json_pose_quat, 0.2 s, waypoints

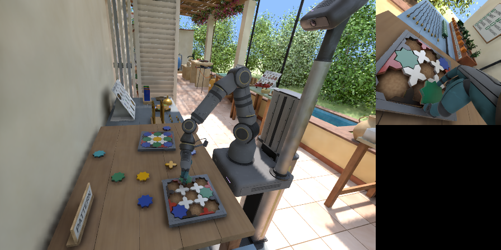R 393 122 47, 0 -1 -100, 42 91 0, 28, tips 12 11 104, 13 66 105, 5 38 53. Base. Camera 555 651 561, -25 -87 -43, -97 25 7
{"arm": {"position": [0.393, 0.122, 0.047], "rotation": [0.003, 0.215, 0.977, -0.002], "gripper": 0.028, "thumb": [0.012, 0.011, 0.104], "index": [0.013, 0.066, 0.105], "middle": [0.005, 0.038, 0.053]}, "base": [0.000, 0.000, 0.000]}

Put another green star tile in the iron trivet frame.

{"arm": {"position": [0.383, 0.130, 0.044], "rotation": [-0.001, 0.197, 0.980, -0.002], "gripper": 0.013, "thumb": [0.013, 0.020, 0.103], "index": [0.014, 0.057, 0.104]}}
